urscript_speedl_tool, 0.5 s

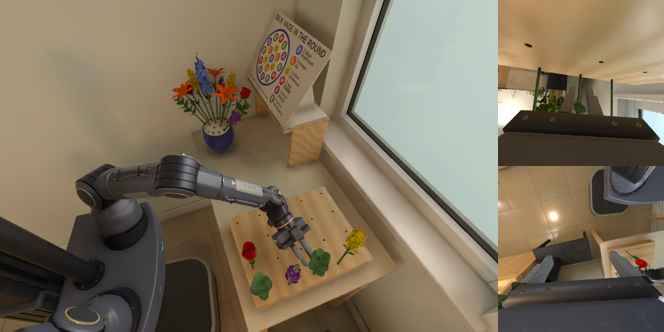R -156 398 -113, 0 100 0, -20 0 98, 110. L 142 760 233, 51 50 -70, 80 0 59, 21. Base. Camera 806, -4 77 63, 100 6 0

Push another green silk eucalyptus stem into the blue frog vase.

speedl(in_tool([0.000, 0.000, 0.000, 0.00, 0.00, 0.00]), a=5) # right
rq_move(0) # right
speedl(in_tool([-0.009, -0.002, 0.070, 0.00, 0.00, 0.00]), a=5) # left
rq_move(255) # left
set_base([0.000, 0.000, 0.000])
